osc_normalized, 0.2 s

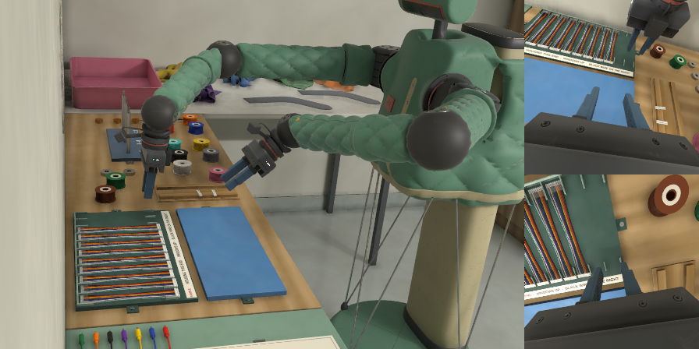R 894 137 857, 12 0 -99, 1 -100 0, 32. L 698 196 903, 77 0 -64, 0 -100 0, 44. Base. Camera 1078 1687 1545, -28 -89 -37, -96 26 9

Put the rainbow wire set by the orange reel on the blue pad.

[-0.067, -0.283, 0.019, -0.010, 0.013, 0.006, 0.42, -0.021, -0.129, -0.045, 0.000, 0.000, 0.000, 0.21, 0.000, 0.000, 0.000]
